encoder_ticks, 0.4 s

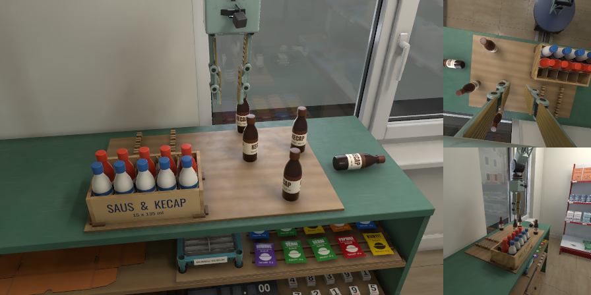R joints 26 43 96 2 40 -28, 770 -355 250, 2 2 -100, 0 100 2, 43. Torso joints 225. Base. Camera -77 -256 647, 83 -7 -55, -10 -99 -2
2346,2539,3144,2075,2503,1728,43,225,0,0,2048

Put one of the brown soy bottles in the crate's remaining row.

2366,2621,3022,2046,2544,1729,43,225,0,0,2048
